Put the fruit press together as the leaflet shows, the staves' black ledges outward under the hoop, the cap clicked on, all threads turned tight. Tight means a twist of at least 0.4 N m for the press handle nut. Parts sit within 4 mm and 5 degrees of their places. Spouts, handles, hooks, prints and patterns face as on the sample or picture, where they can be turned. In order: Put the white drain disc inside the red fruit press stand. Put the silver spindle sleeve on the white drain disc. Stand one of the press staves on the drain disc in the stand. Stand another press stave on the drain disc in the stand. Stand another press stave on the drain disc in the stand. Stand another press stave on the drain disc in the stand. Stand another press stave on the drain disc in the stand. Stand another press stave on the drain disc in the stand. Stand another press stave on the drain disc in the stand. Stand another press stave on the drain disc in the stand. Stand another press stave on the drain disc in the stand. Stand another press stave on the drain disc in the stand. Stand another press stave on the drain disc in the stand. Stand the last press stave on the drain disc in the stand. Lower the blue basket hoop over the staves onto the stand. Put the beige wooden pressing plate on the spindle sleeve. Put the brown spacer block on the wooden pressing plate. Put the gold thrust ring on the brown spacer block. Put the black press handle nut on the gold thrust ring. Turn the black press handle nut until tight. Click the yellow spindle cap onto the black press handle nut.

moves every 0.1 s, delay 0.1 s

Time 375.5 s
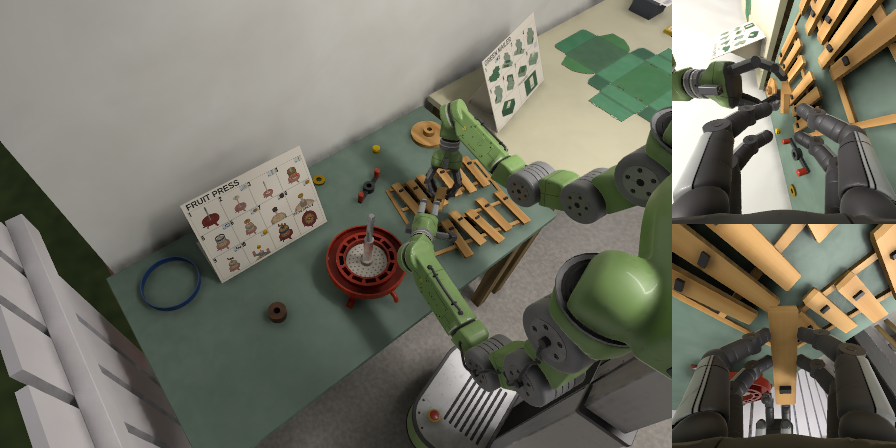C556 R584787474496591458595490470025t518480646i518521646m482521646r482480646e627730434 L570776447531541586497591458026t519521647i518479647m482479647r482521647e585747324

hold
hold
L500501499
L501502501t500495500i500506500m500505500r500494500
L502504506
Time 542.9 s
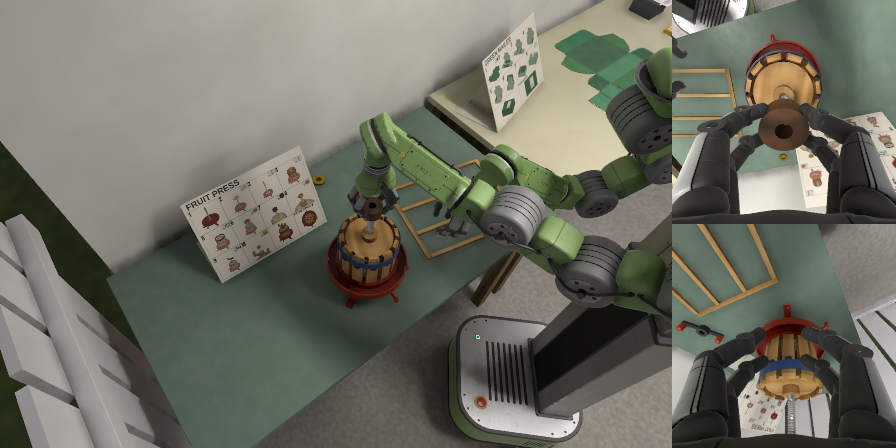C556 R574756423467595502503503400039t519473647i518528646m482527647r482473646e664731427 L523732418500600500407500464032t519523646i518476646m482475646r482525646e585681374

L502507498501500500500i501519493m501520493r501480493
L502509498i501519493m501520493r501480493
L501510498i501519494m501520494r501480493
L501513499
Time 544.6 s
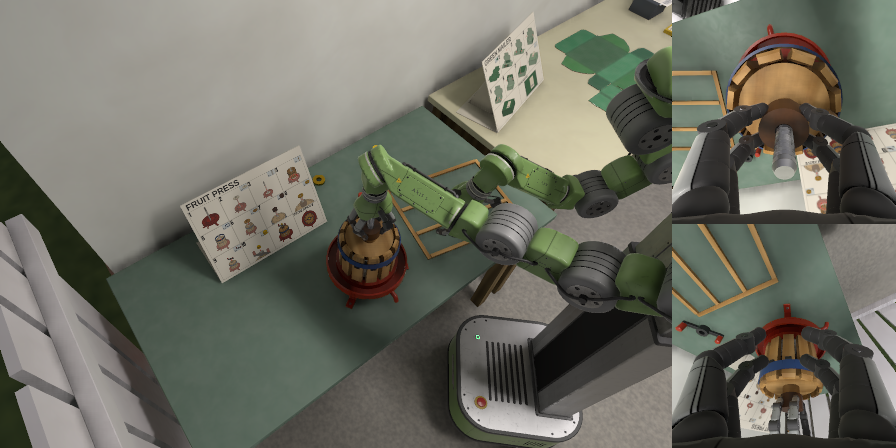C556 R574756423467595502503503400040t519472647i518528646m482528647r482472646e664731427 L523755418500600501407500464032t519524646i518476646m482475646r482525646e586694373

R500502502501501500500 Lt500501500i500499500m500499500r500501500
R499503503501502500500 L501501499t500501500i500499500m500499500r500501500
R498504505501502500500i500502500 Lt500502500i500498500m500498500r500501500
R496504507501503499500 Lt500502500i500498500m500498500r500502500
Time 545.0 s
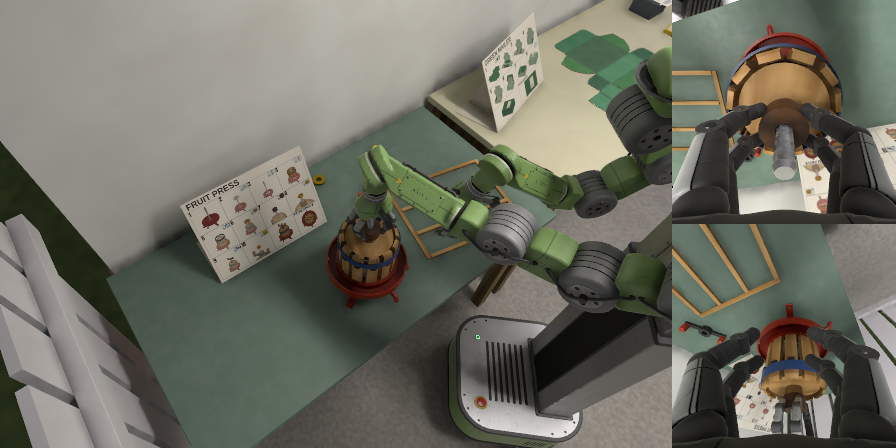C556 R573757425468595504501504400052t519466647i518534646m482534647r482466646e663732427 L523755418500600501407500464037t519526646i518473646m482472646r482527646e586695373

R495505508502504499500 Lt500506500i500495500m500495500r500505500
R495505510502504500500 Lt499508500i500493500m500493500r500507500
R495506512502505500500 L500499499t499506500i500495500m500495500r500505500
R493507513503506499500 L501492499t499502500m500498500
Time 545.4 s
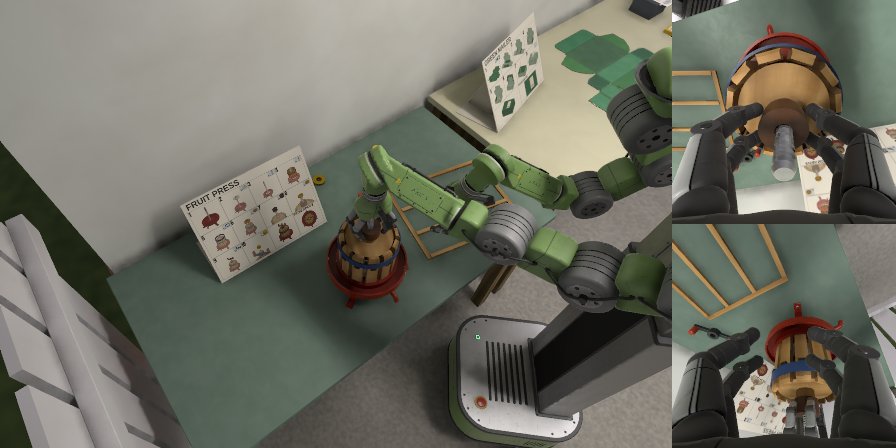C556 R570759430469595508495506400052t519466647i518534646m482534647r482466646e660732426 L523755418500600501407500464050t519533646i518467646m482466646r482533646e586694373

R493508514503506499500 L501482499
R492508515502506499500 L501471499
R492508516501507498500 L501463497
R491508517500508498500 L502462491501499500500e499483496
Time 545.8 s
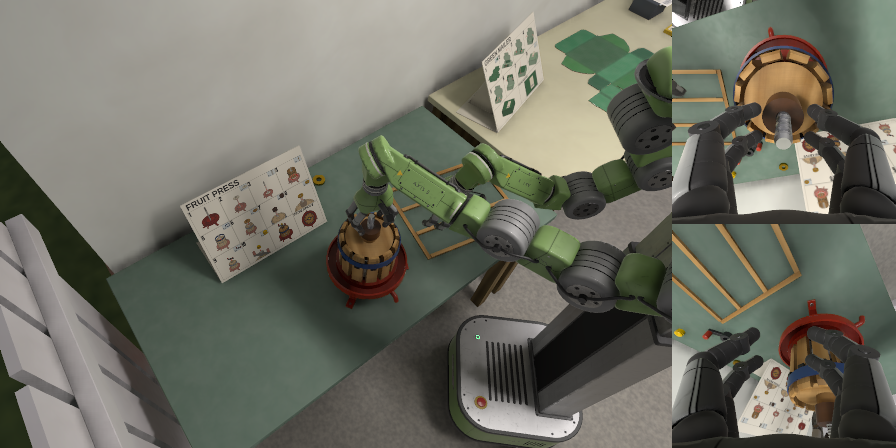C556 R567762437473595513485509402052t519466647i518534646m482534647r482466646e655733427 L523743418500600501407500464051t518533646i518467646m482466646r482533646e586689373

R491508517498508498500 L503467482502498500500e501492489
R492508516497509498500 L503485464503496500500
R492507516496509498500 L504502447505494501500
R492508514496509498500 L505512438506492501500
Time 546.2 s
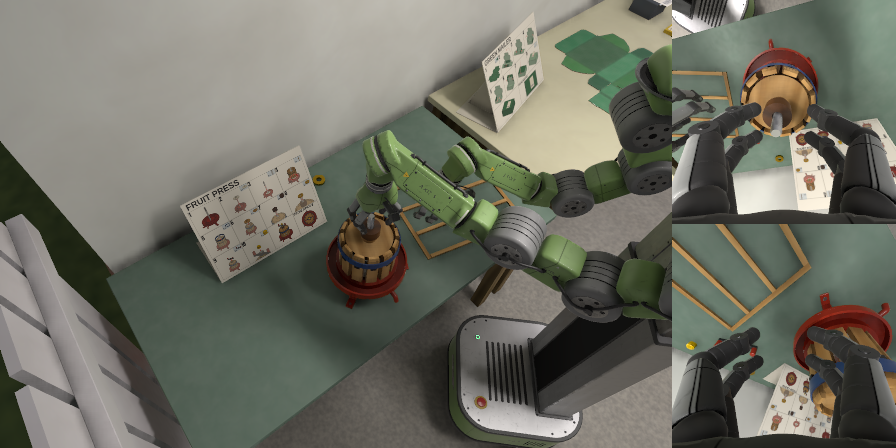C556 R563765445478597512473505404052t519466647i518534646m482534647r482466646e649732428 L524736404498600506409501458051t518533646i518467646m482466646r482533646e590693363

R493507513497509499500 L505512437506492500500
R494507513499508500500 L505513438506493500500
R495508513500507501500 L505513439506493500500
R495507512500506501500 L505512439505492500500
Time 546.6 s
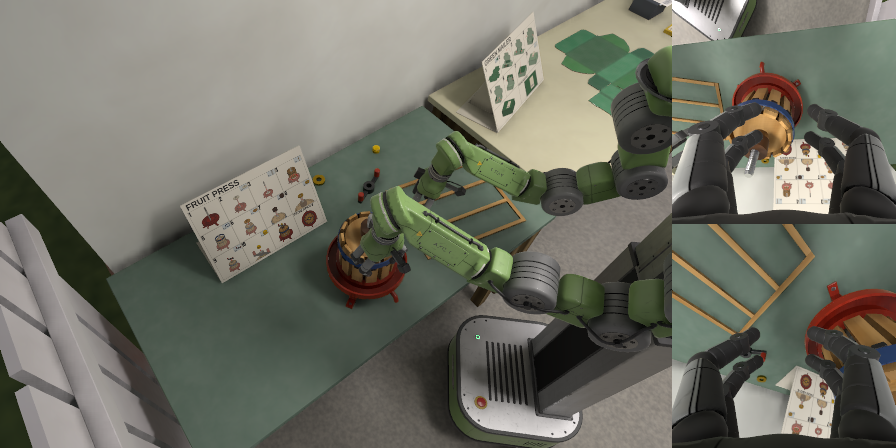C556 R560769452480597511460503408052t519466647i518534646m482534647r482466646e645733430 L525741375495599516415505447051t518533646i518467646m482466646r482533646e598704345

R496506511500505501500 L505512439505492499500
R497505509500505502500 L505512439506493499500
R497505508500505502500 L504512440506493500500
R497505507501504501500 L504512443506493500500
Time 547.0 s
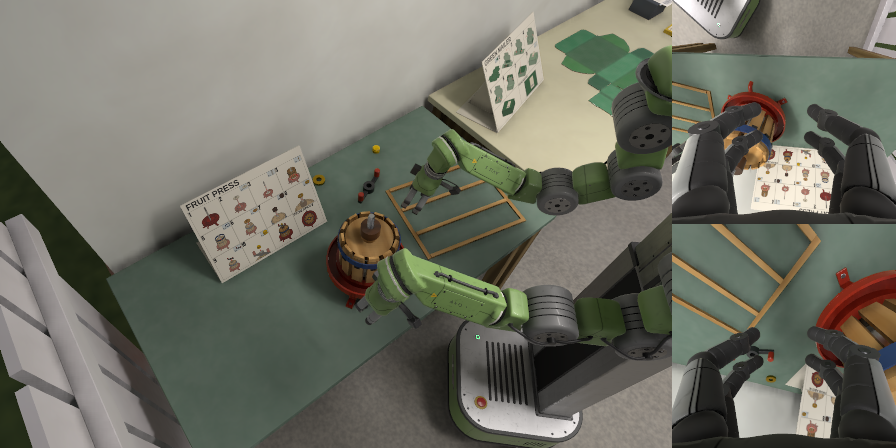C556 R558770455479597512454501411052t519466647i518534646m482534647r482466646e643734431 L526745352494597524421510440051t518533646i518467646m482466646r482533646e604709332

R498505506501503501500 L505511447505493499500
R498504506500503501500 L504509455504494499500
R498503505500503501500 L503507464503496500500
R499503504 L503506474502497500500
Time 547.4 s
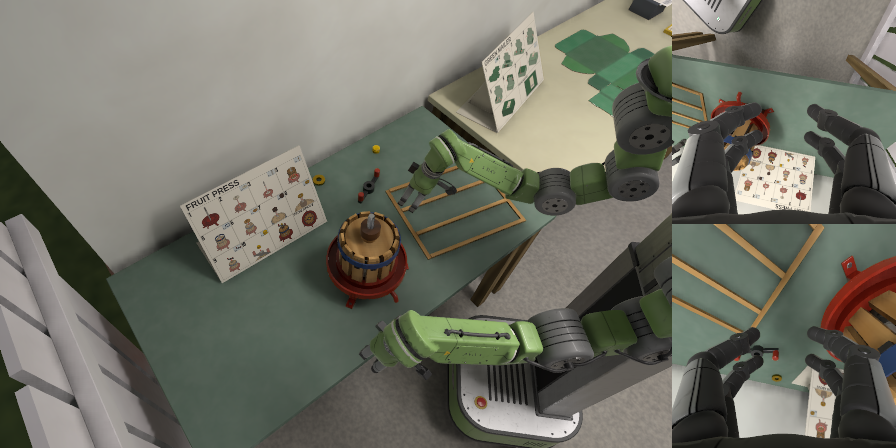C556 R557772458479597514450502414052t519466647i518534646m482534647r482466646e642734431 L527749330492595531426515434051t518533646i518467646m482466646r482533646e606711323

R500502503 L502504484501498500500
R501501502500501501500 L502502493501499500500
L501501498
R501501500500500500500
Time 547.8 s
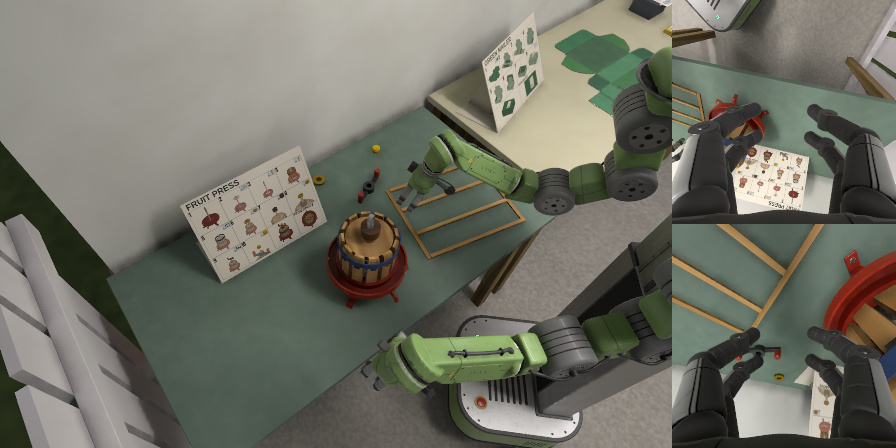C556 R556772459479597514449501414052t519466647i518534646m482534647r482466646e642734431 L527750327492594532427516433051t518533646i518467646m482466646r482533646e606711321

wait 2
L501500500
hold
R501500500
hold
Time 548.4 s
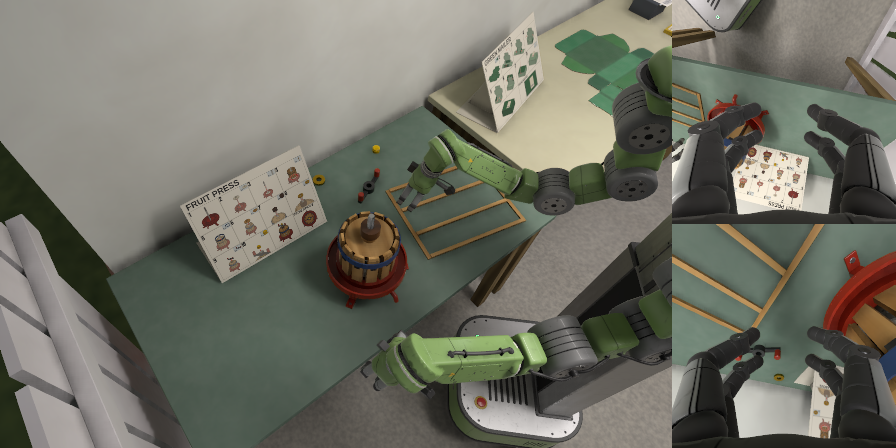C556 R556772458479597514449501414052t519466647i518534646m482534647r482466646e642734431 L527750327492594532427516433051t518533646i518467646m482466646r482533646e606711321

hold
R501501500
hold
B502500500
B508500500
B518499499
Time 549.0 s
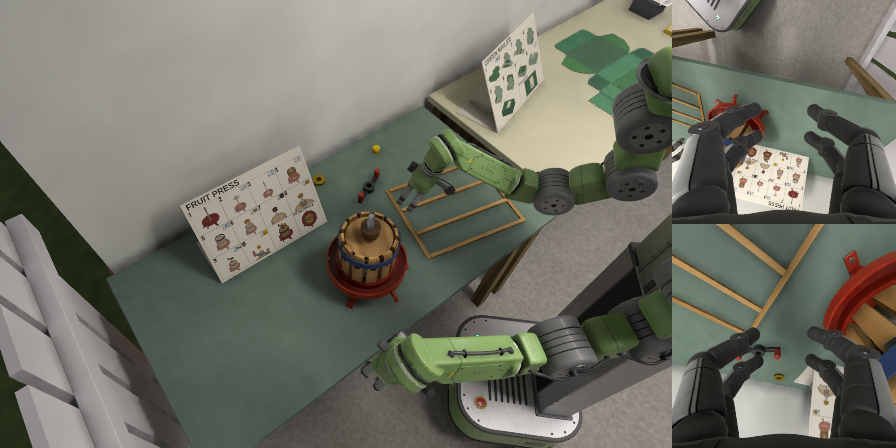C556 R556772458478597514449501414052t519466647i518534646m482534647r482466646e640734432 L527749327492594532427516433051t518533646i518467646m482466646r482533646e605711321

B528498498
B536498498
B542498498
B546498498
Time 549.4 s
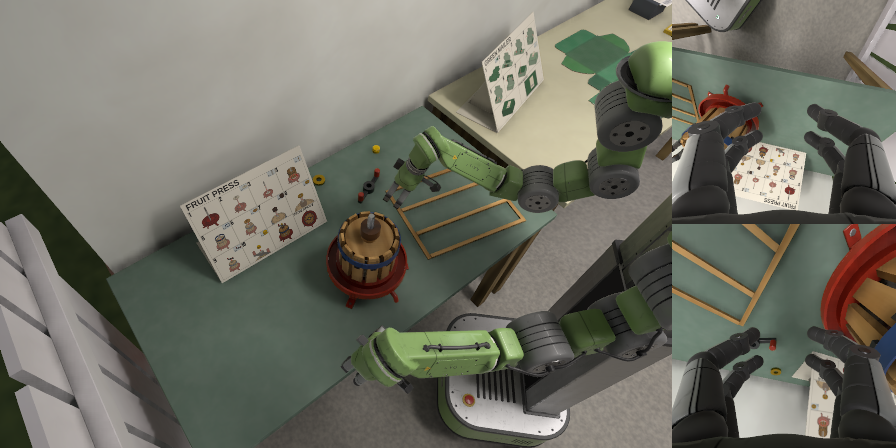C556 R541772462479597514449501414052t519466647i518534646m482534647r482466646e626734435 L511749331492594532427516433051t518533646i518467646m482466646r482533646e590711324

B550498497
B551498497
B551497497
B548497498
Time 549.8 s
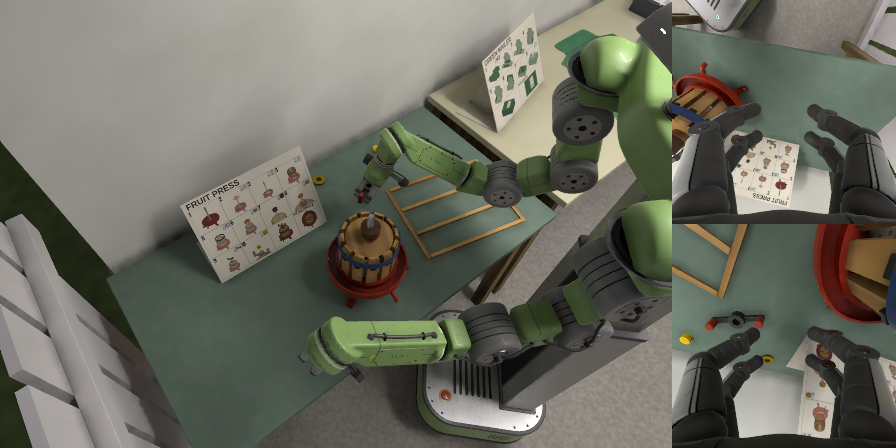C556 R520772467479597515448501415052t519466647i518534646m482534647r482466646e605734439 L489750336492594532427516434051t518533646i518467646m482466646r482533646e568711329

B544498498
B538498498
B532498498
B524499499
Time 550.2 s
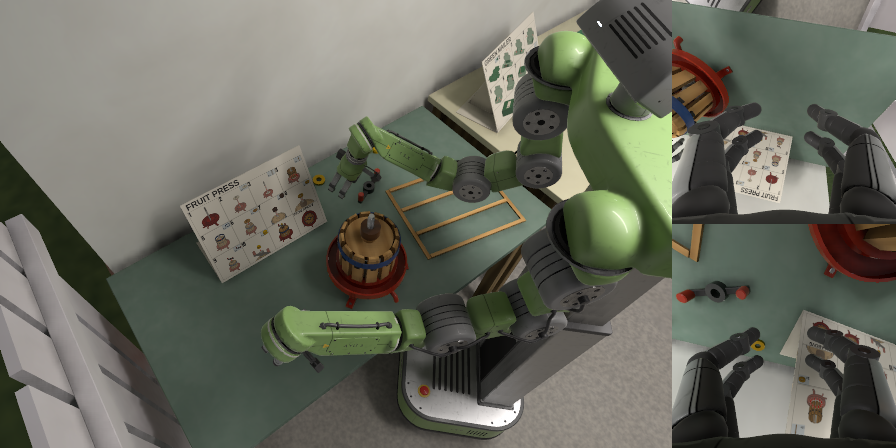C556 R502772472479597515447501415052t519466647i518534646m482534647r482466646e589734443 L470750341493595532426516435051t518533646i518467646m482466646r482533646e551711333

B514500499
hold
hold
hold
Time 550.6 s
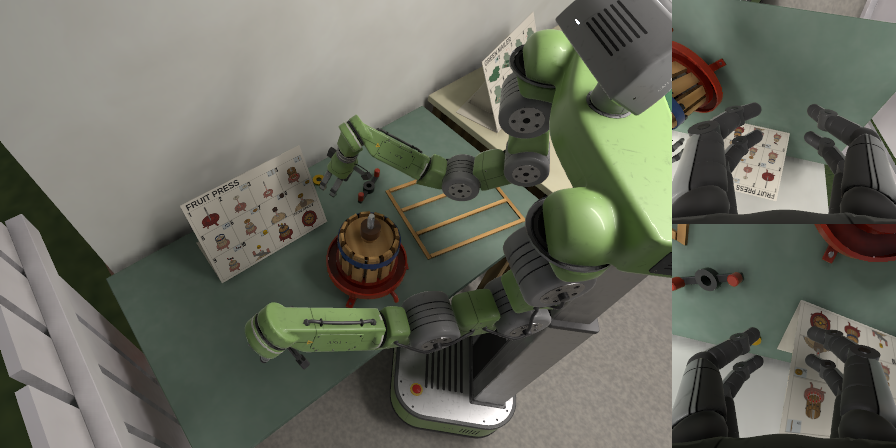C556 R500772472479597515447501415052t519466647i518534646m482534647r482466646e586734443 L468750342493594532426516435051t518533646i518467646m482466646r482533646e548711334

hold
hold
hold
hold
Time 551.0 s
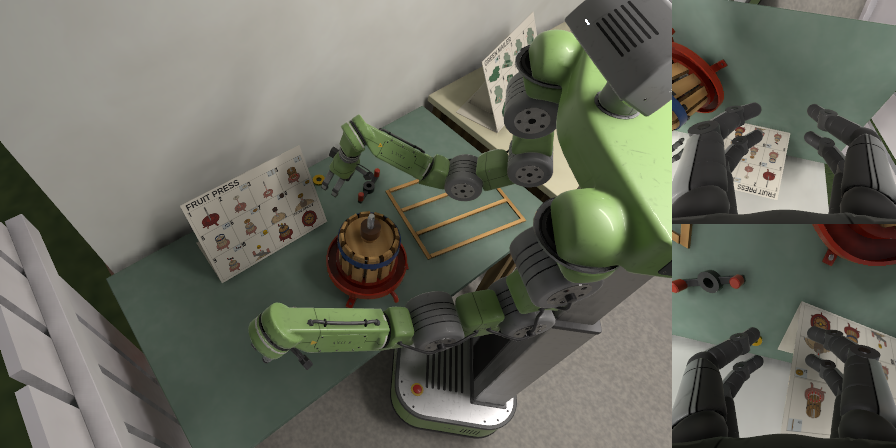C556 R501772472479597515447501415052t519466647i518534646m482534647r482466646e585734443 L468750342493595532426516435051t518533646i518467646m482466646r482533646e547711333

hold
hold
hold
R503504508498500500500
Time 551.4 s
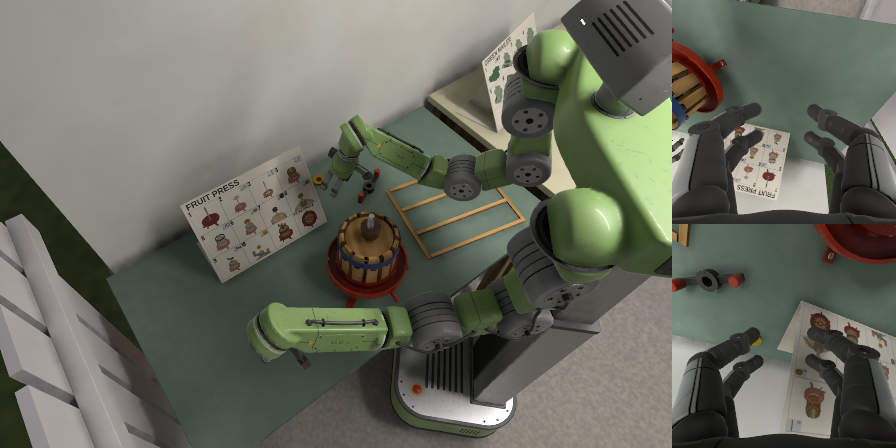C556 R501772472479597515447501415052t519466647i518534646m482534647r482466646e585734443 L469749342492594532426516435051t518533646i518467646m482466646r482533646e547711333

R504509518496499500500
R504516531493499500500
R504523541491501501500
R500529547492504501500
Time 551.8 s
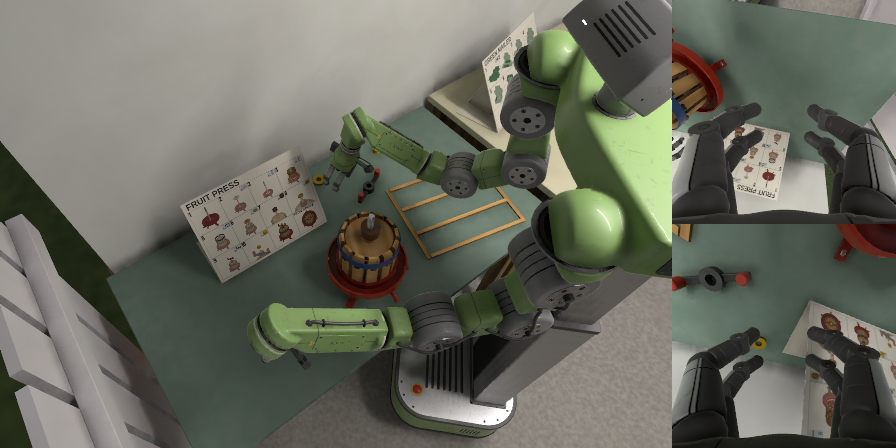C556 R502778484479598505447493415052t519466647i518534646m482534647r482466646e584735448 L468750342493594532426516435051t518533646i518467646m482466646r482533646e547711333

R494533548495507501500
R487536545498511501500
R481537541500514501500
R476535537503515501500
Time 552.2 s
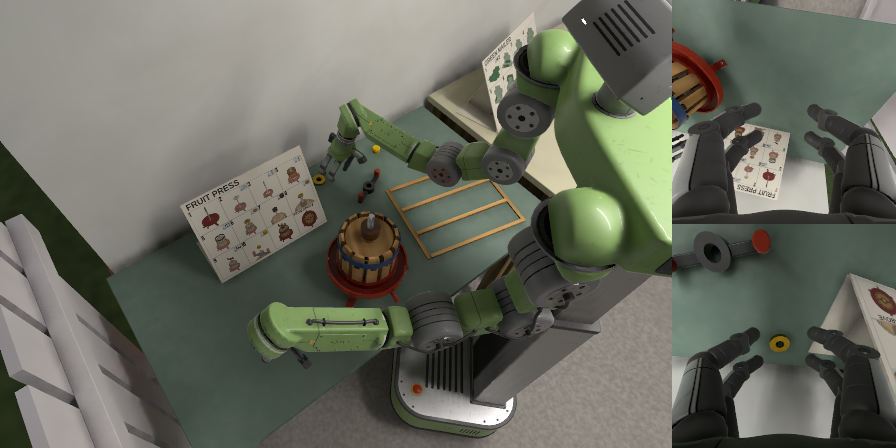C556 R497794504479598503435488425052t519466647i518534646m482534647r482466646e574735459 L469749342492594532426516435051t518533646i518467646m482466646r482533646e547711333

R473530531505516500500
R470518518509515499500
R470507505511512497500
R481506499509507498500
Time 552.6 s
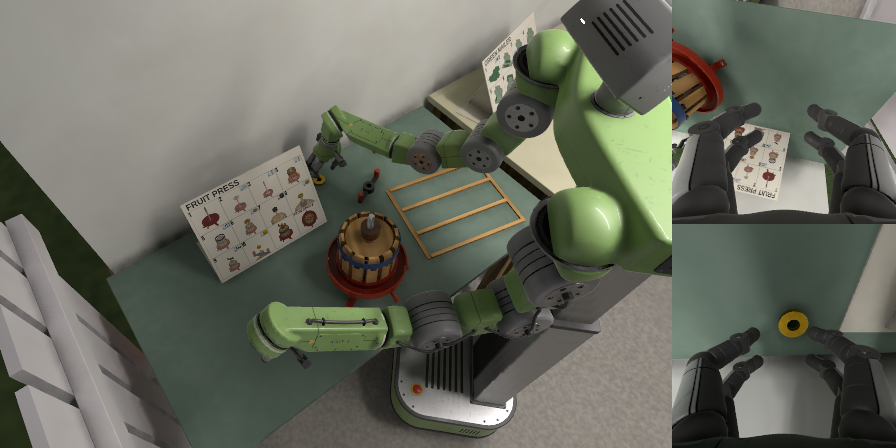C556 R485802514484597517421497439052t519466647i518534646m482534647r482466646e561730464 L468750342493595532426516435051t518533646i518467646m482466646r482533646e547711334

R492509497
R499508498
hold
hold
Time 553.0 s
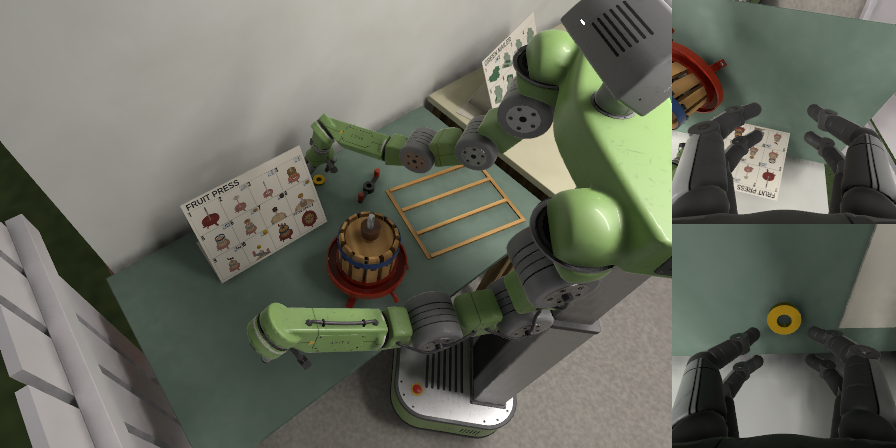C556 R483805513484597521419500441052t519466647i518534646m482534647r482466646e559729463 L469750342493594532426516435051t518533646i518467646m482466646r482533646e547711333

hold
hold
hold
hold
R500500500
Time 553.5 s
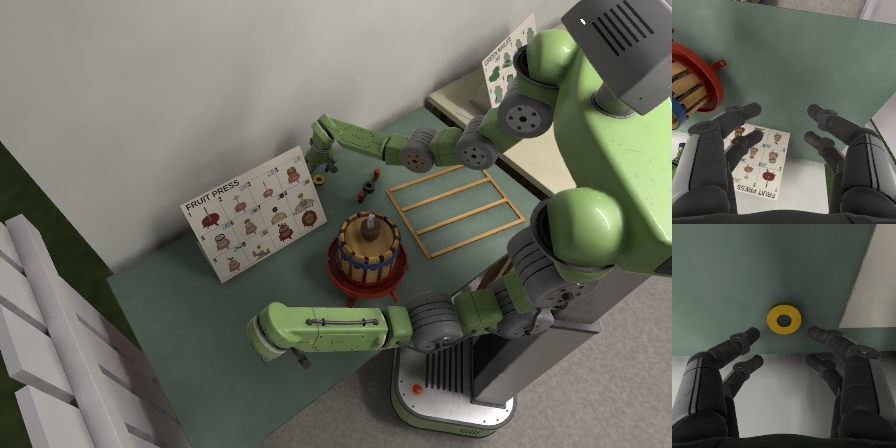C556 R483805513484597521420499441052t519466647i518534646m482534647r482466646e559729463 L468750342493594532426516435051t518533646i518467646m482466646r482533646e547711333

hold
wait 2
R500505499
R500510499500500499500
R501513499
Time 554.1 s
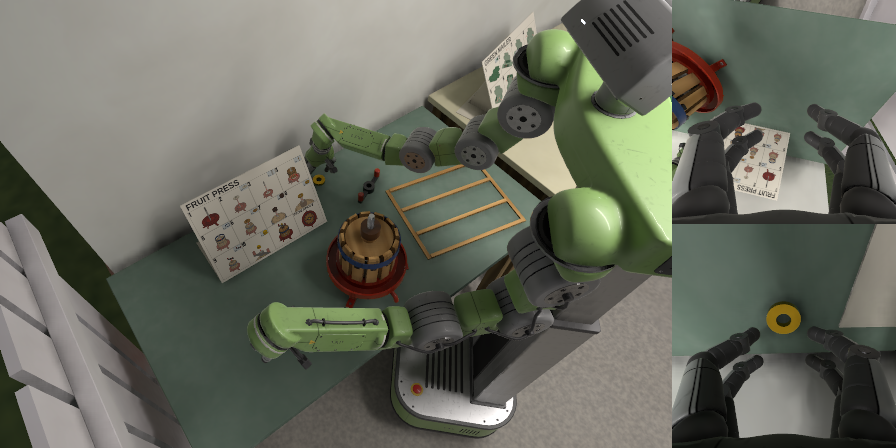C556 R482806513484597521419500441052t519466647i518534646m482534647r482466646e558729464 L469750342493595532426516435051t518533646i518467646m482466646r482533646e547711333

R501514499
R501513500
R501510500
R501505500
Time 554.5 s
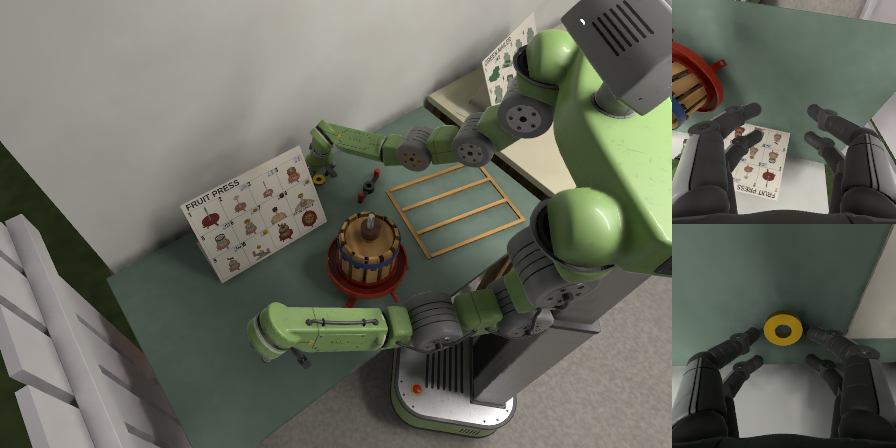C556 R483811513485597521420500441052t519466647i518534646m482534647r482466646e556728465 L468750342493595532426516435051t518533646i518467646m482466646r482533646e547711333

hold
hold
Rt499500500i500501501
Rt499503500i500498501m500497500r500503500
Rt500508500i500492501m500491500r500508500
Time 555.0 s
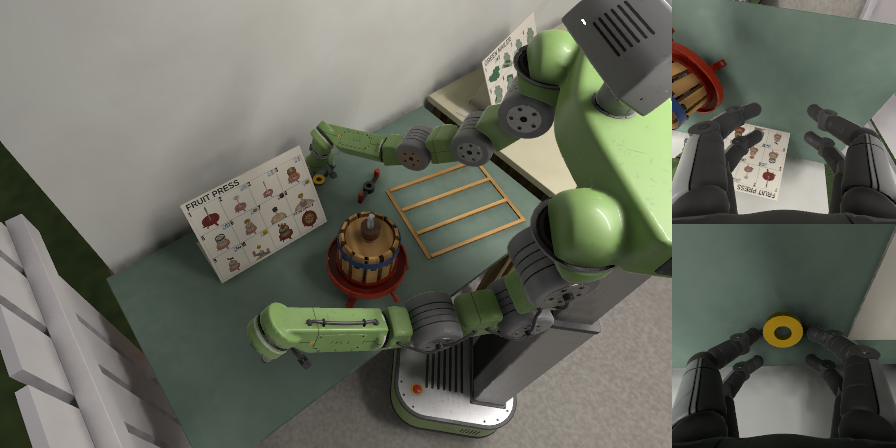C556 R482812513485597520420500441051t518467647i518533646m482533647r482466646e556728465 L469750342493594532426516435051t518533646i518467646m482466646r482533646e547711333

Rt500512500i500488500m500488500r500512500
R502504500t500511500i500488500m500489500r500511500
Rt500498500i500494500m500494500r500505500
Rt500502499i500497499m500498499r500501500
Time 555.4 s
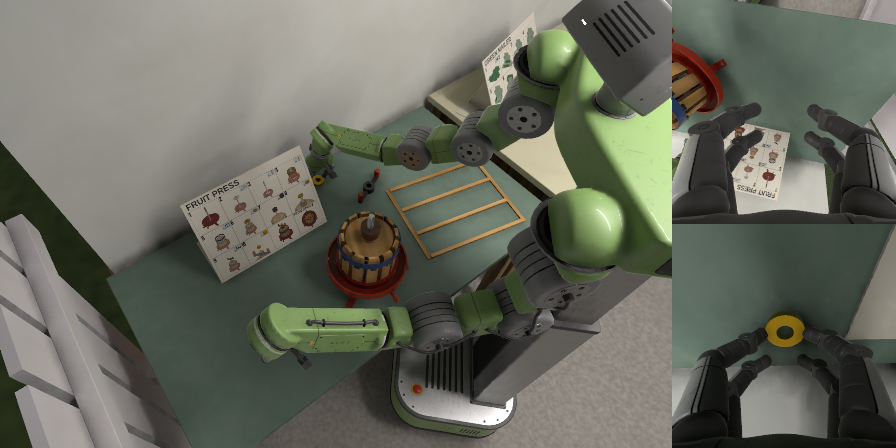C556 R482811513484597520420499441038t518474647i518529647m482521647r482478646e556728465 L469750342493594532426516435051t518533646i518467646m482466646r482533646e547711333

Rt500508498i500490497m500493497r500507498
Rt500515496i500483495m500485494r500514495
R502504500501500500500t500516495i500478493m500483493r500518493
Rm500488495r500512495
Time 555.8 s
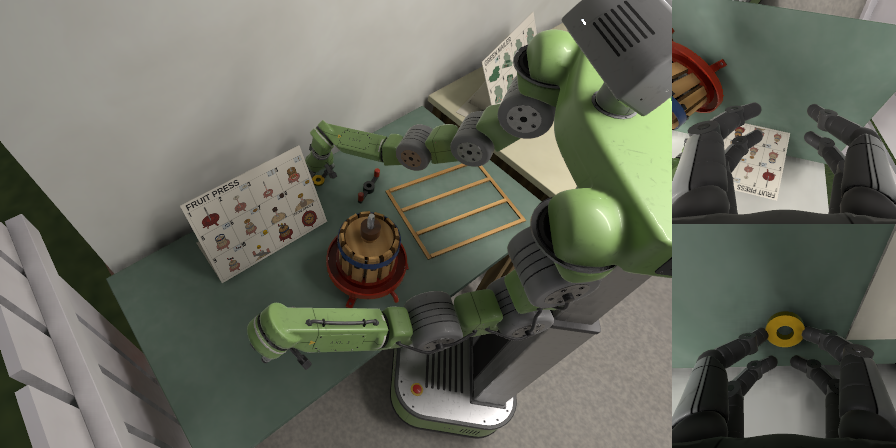C556 R482812513485597521420500441036t518476646i518528646m482509642r482490642e556728465 L469750342493594532426516435051t518533646i518467646m482466646r482533646e547711333

Rt500516495i500477494m500494498r500507498
Rr500503499
hold
R502502500
R502494500
R502485500
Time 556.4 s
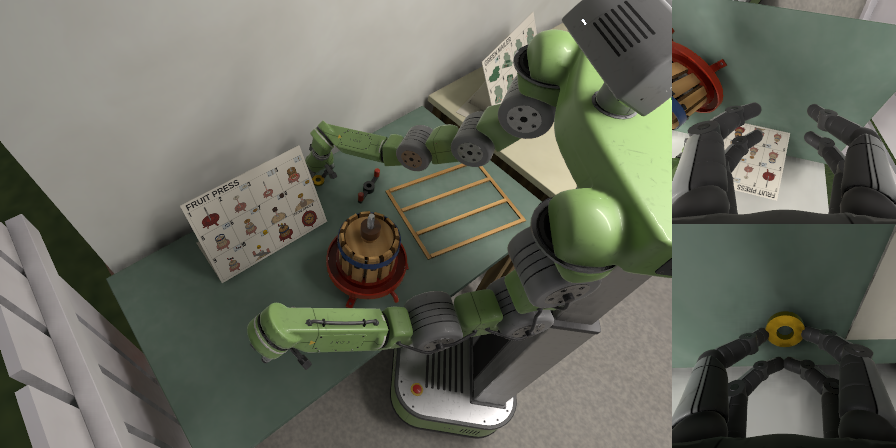C556 R483811513485597521420500441035t518476647i518528647m482506641r482493641e557729464 L468750342493594532426516435051t518533646i518467646m482466646r482533646e547711333

R501481499t500514496i500480494m500498500
R501482499t500506498i500488496m500504502r500496502
R501489500t500502500i500493498m500509504r500490504
R500496500t500501499i500494498m500509503
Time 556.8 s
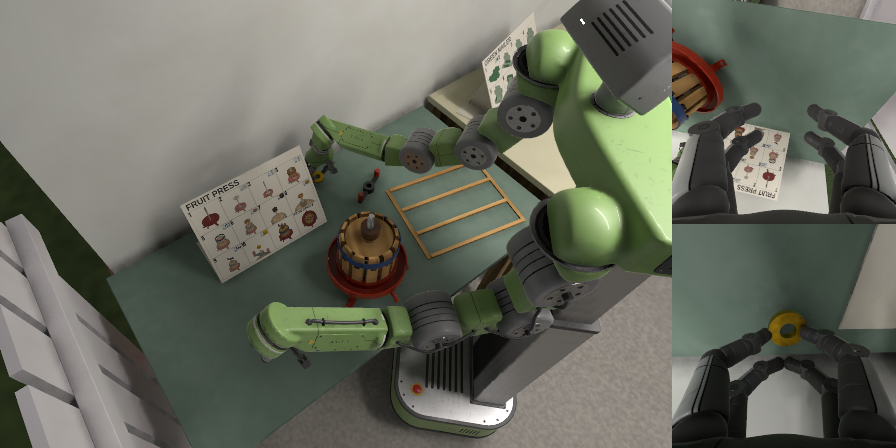C556 R483803513484596521420500441031t518479646i518526647m482509643r482489643e559729463 L469749342493594532426516435051t518533646i518467646m482466646r482533646e547711333

Rt500502499
Rt500504499i500493498m500502500r500498500
Rt500509498i500488496m500494498r500506498
Rt500513496i500482494m500488496r500512496
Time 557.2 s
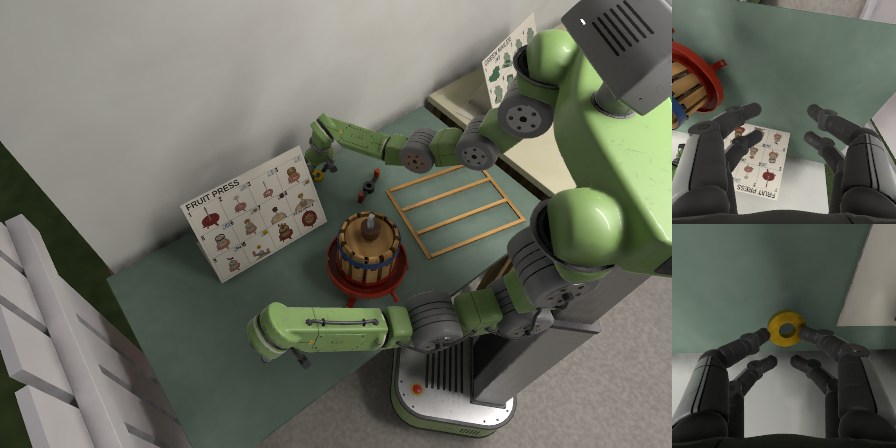C556 R483804513485597521420500441031t518478646i518525647m482515645r482484645e559729463 L468750342493595532426516435051t518533646i518467646m482466646r482533646e547711333

R504501499t500515495i500478493m500486495r500514495
R509504496t500513496i500480493m500493497r500508497
R514507494t500509497i500484495m500501500r500499500
R516508493t500506498i500487496m500504502r500496501
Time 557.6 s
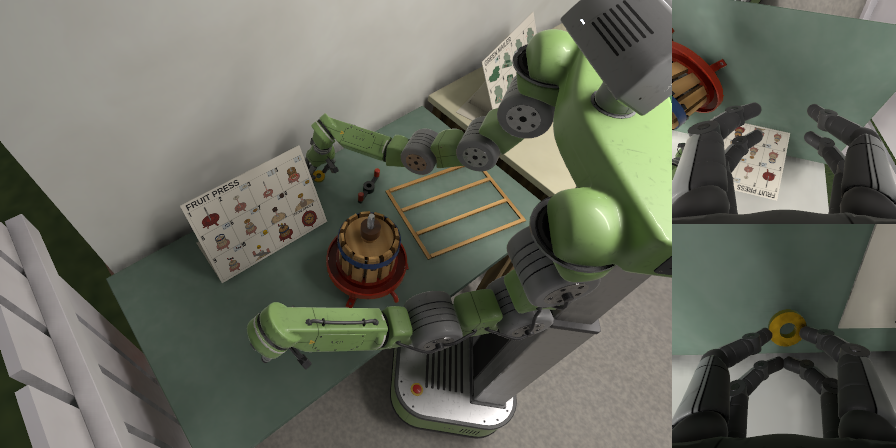C556 R485805512485597521420500441030t518480646i518526647m482506642r482493642e562732461 L468750342493595532426516435051t518533646i518467646m482466646r482533646e547711333

R518510492t500504499i500490497m500506503r500494502
R517511492t500503500i500492498m500507503r500493503
R513510494t500502499i500493498m500506502r500494502
R507509497i500494498m500505501r500495501
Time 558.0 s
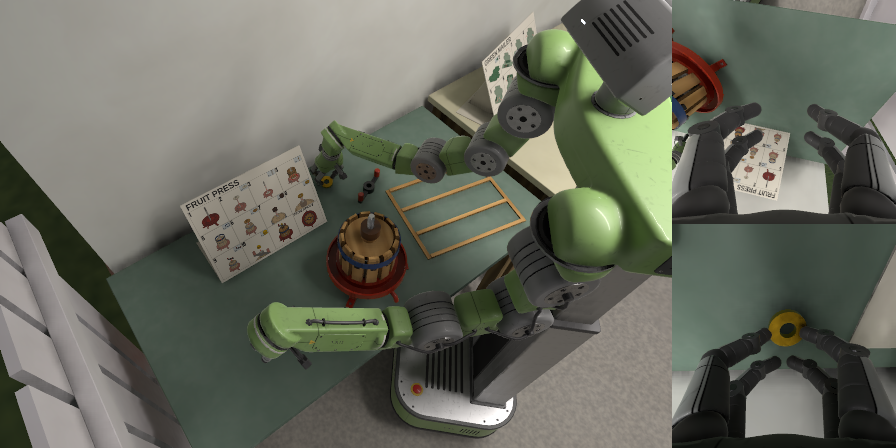C556 R492809508484597521420500441031t518478647i518526647m482513645r482486645e569736458 L469749342493594532426516435051t518533646i518467646m482466646r482533646e547711333

R503507499t500502499i500495498r500496501
Rt500505499i500494498m500501500r500499500
Rt500509497i500489497m500494498r500506498
Rt500513495i500482495m500488495r500513495
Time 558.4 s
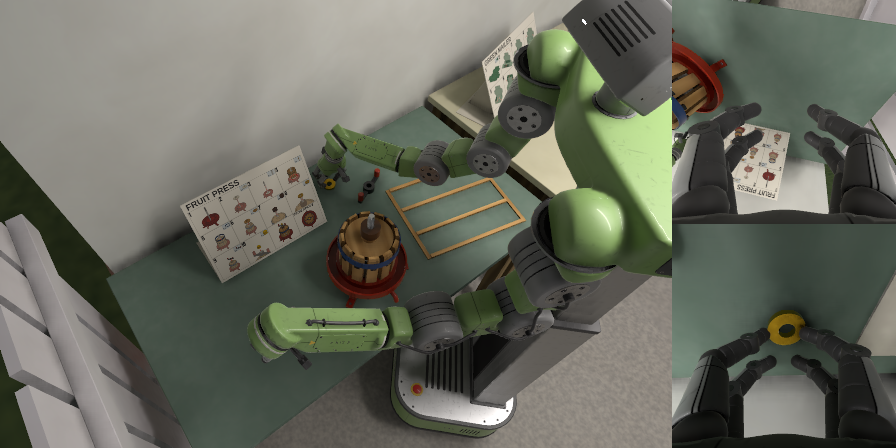C556 R493810508484596521420500441031t518478647i518525646m482516645r482483645e569736458 L469750342493594532426516435051t518533646i518467646m482466646r482533646e547711333

Rt500515495i500479494m500486495r500514495
Rt500507498i500489497m500497499r500503499
R502504500t500499501i500499500m500508503r500492503
R502503500t500498501i500501500m500509503r500491503
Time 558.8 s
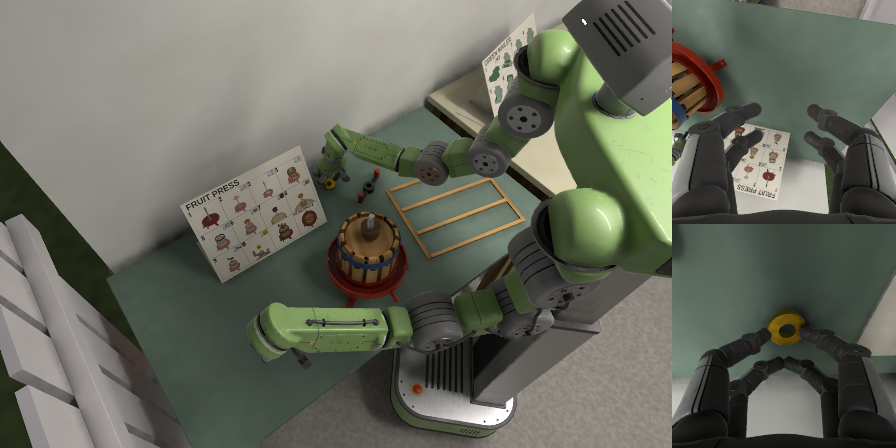C556 R493810508484596521420499441031t518478646i518525646m482507642r482492642e569736458 L469749342493594532426516435051t518533646i518467646m482466646r482533646e547711334

Rt500498500i500502500m500508502r500491502
Rt500497500i500503500m500506501r500494501
Rt500497499i500505500m500505500r500495500
R501502499499500498500t500492500i500512501m500514501r500488501
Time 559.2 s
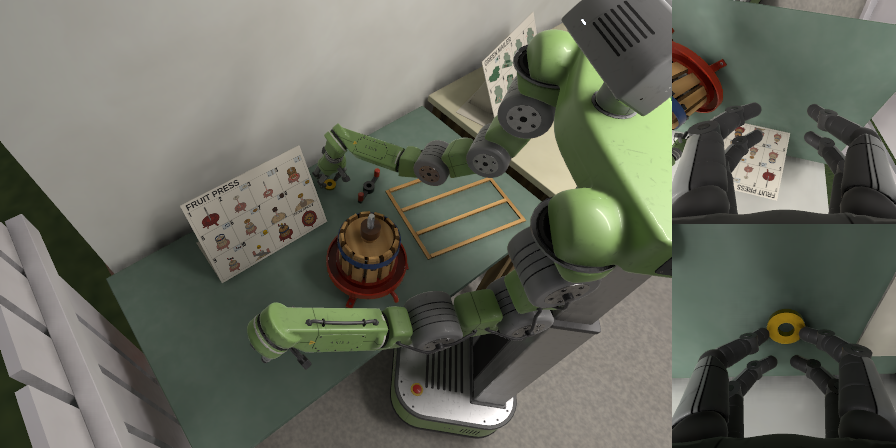C556 R493810508484597521420500441035t518475647i518526645m482517645r482482645e569736458 L469750342493594532426516435051t518533646i518467646m482466646r482533646e547711333

R502502497496500497500i500514501m500514501r500488501
R501500497494500496500i500510501m500511501r500490501
R502499496493500494500i500501500m500506501r500494501
R502498496492500494500i500496500
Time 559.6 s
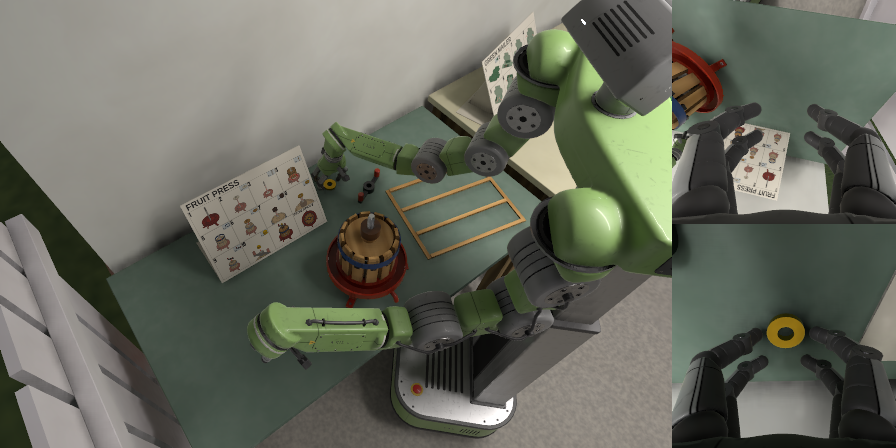C556 R493810507489598515420500441054t518468647i518538646m482530646r482470646e565734461 L468750342493594532426516435051t518533646i518467646m482466646r482533646e547711333

R502499496492500494500i500494500
R502500496492500494500
R502500497493500495500
R501500498496500497500
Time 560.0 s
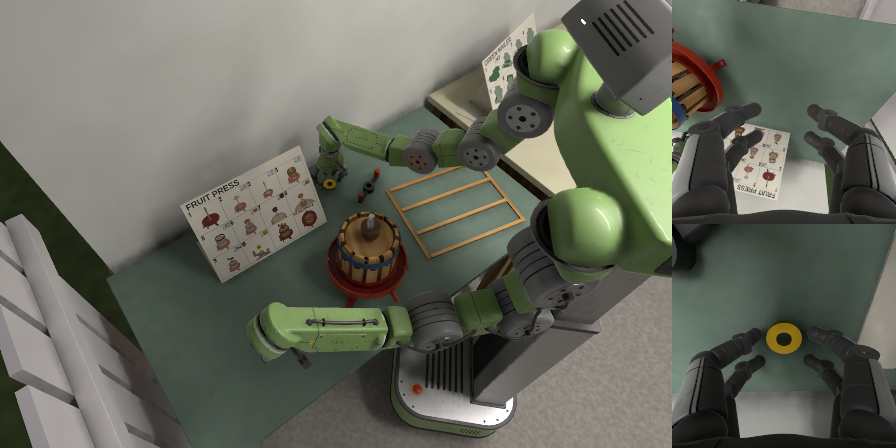C556 R494810505499600502419500441049t518468647i518533647m482531646r482468646e559729465 L468750342493595532426516435051t518533646i518467646m482466646r482533646e547711333

hold
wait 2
R501500500
R501501500t500503500i500497500m500497500r500503500
R501504499t500505500i500495500m500495500r500505500
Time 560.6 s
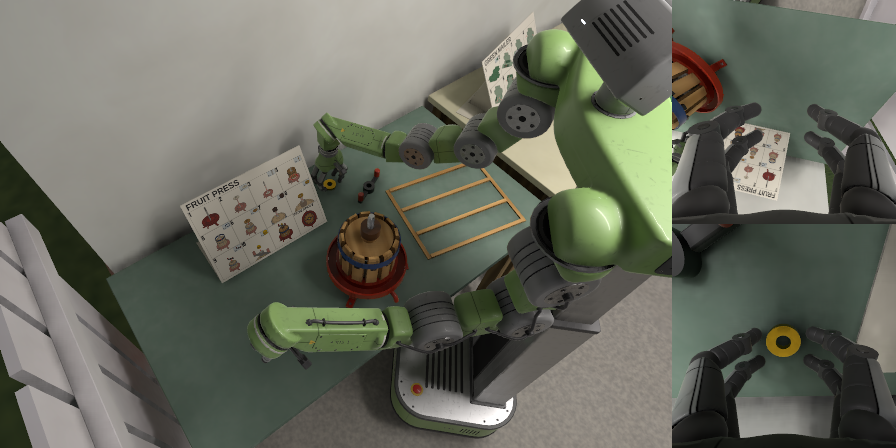C556 R494810505500600500420500441048t518468647i518533647m482531646r482468646e559728466 L469749342493594532426516435051t518533646i518467646m482466646r482533646e547711333

R502507499i500495500
R502509499t500503499i500496499m500496499r500504499
R501508500t500508498i500490498m500490498r500510498
R501505500t501500500i500499500m500500501r500500501
